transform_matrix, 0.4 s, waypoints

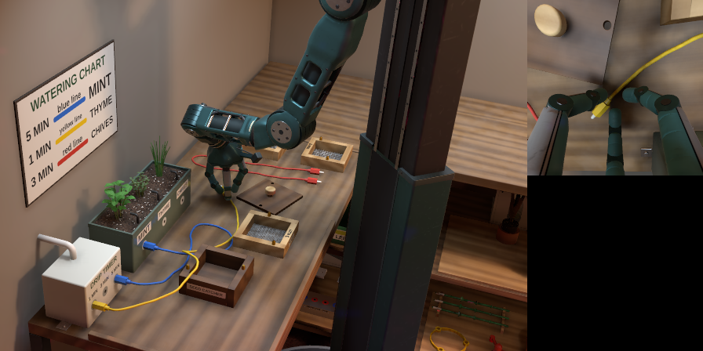R 192 -308 31, -10 1 -99, 98 19 -10, 24, tips 0 -20 153, 18 10 153, -18 10 153. Base. Camera 837 1218 1042, -38 -78 -50, -91 41 6
matrix: -0.191 0.976 -0.101 0.192 0.981 0.193 0.011 -0.308 0.030 -0.097 -0.995 0.031; gripper: 0.024; thumb: 0.000 -0.020 0.153; index: 0.018 0.010 0.153; middle: -0.018 0.010 0.153
base: 0.000 0.000 0.000

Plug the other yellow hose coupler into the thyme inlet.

matrix: -0.199 0.974 -0.112 0.193 0.979 0.203 0.027 -0.307 0.049 -0.104 -0.993 0.014; thumb: 0.000 -0.021 0.153; middle: -0.017 0.010 0.153
